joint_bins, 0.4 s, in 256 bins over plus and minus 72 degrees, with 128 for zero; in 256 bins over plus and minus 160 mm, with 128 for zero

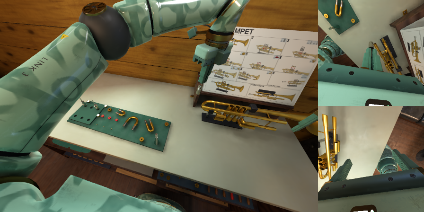R joints 90 79 -66 125 -130 134 -122, 360 -358 241, -1 0 -100, -87 -50 1, 110. L joints 114 -5 -92 56 -115 119 -114, 525 -46 285, 0 1 -100, 72 -70 -1, 3. Torso joints 329. Base. Head 15 48. Camera 146 23 523, 65 17 -74, 26 -97 0

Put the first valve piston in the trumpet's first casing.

128 128 128 128 128 128 128 255 128 129 128 129 128 128 128 0 128 126 71 128 128 128
